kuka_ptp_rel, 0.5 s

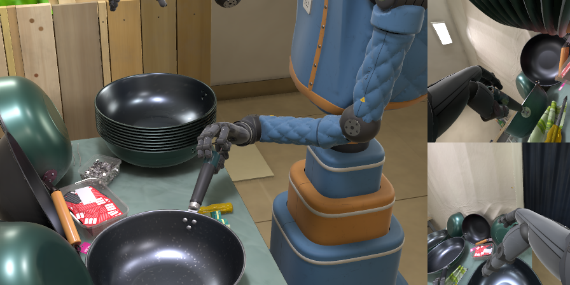R joints 40 31 -17 112 59 -68 49, 550 -128 419, 6 76 -64, 99 4 15, 96, tips 17 -13 122, 29 106 123, 6 107 125, -18 107 121. L joints 11 5 -52 74 -94 -98 82, 452 197 135, 49 80 -34, -48 -8 -87, 41, tips 17 -18 123, 26 -75 125, 6 -75 125, -13 -40 67. Torso joints 412. Camera 828 1543 1008, -24 -83 -51, -96 27 1

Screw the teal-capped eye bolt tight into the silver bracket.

R: PTP_REL {A1 0.04, A2 -0.04, A3 -0.05, A4 -0.04, A5 -0.03, A6 0.00, A7 0.00}
L: GRIP(12.4)
L: SET_thumb({thumb_x 0.1, thumb_y -12.8, thumb_z 1.1})
L: SET_index({index_x -1.1, index_y 9.7, index_z 0.1})
L: SET_middle({middle_x 0.0, middle_y 9.2, middle_z 0.3})
